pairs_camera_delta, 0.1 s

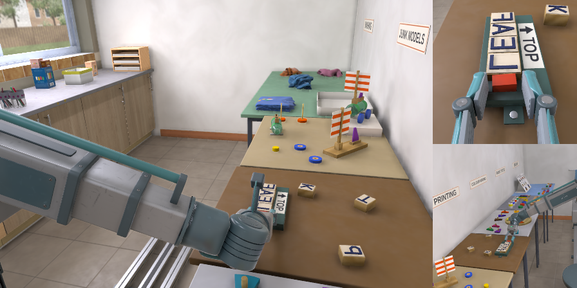R 104 164 758, 27 1 96, 96 6 -27, 37. Camera 1152, -4 -93 -36

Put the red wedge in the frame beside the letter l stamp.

position x=+0 y=-9 z=-2 rotation rx=-0.1 ry=+0.0 rz=+0.0 grip=+1
